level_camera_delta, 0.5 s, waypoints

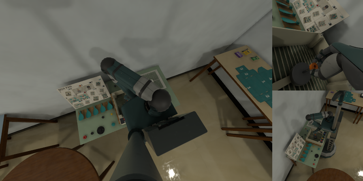R -84 934 252, 0 100 0, -80 0 60, 14, tips 15 31 124, 24 61 126, 6 59 125. Base. Camera 1791, 0 93 36, 100 0 0

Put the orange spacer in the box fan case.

R500510500500500500486t502517495i498489496m500494497 B500500501
